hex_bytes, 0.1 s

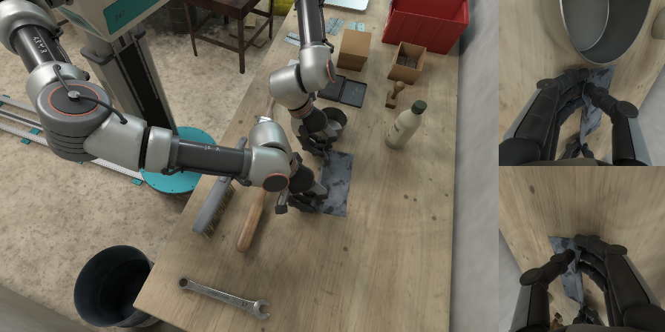R 149 683 302, 50 85 -15, -82 52 25, 3, tips 0 -19 145, 23 -2 146, 0 2 145, -23 -1 146. L 198 682 467, 50 85 -16, 82 -52 -25, 0, tips 0 13 145, 23 2 146, 0 -5 148, -23 1 146. Base. Camera 709, -1 86 51, 100 1 0

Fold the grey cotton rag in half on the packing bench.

800800800800800800DA68007BB80080083280180082C7FE80083E800800800800800800800EDF80088880C80075980D80078680680075080E800800800
